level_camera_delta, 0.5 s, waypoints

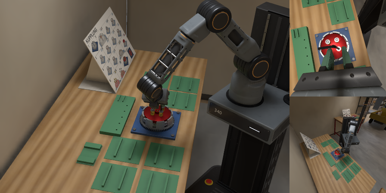R 95 942 1350, 26 75 60, 95 -10 -28, 24. Base. Camera 1088, 2 56 83, 100 -4 0

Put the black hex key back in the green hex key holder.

R504510508500500500476 B500500500
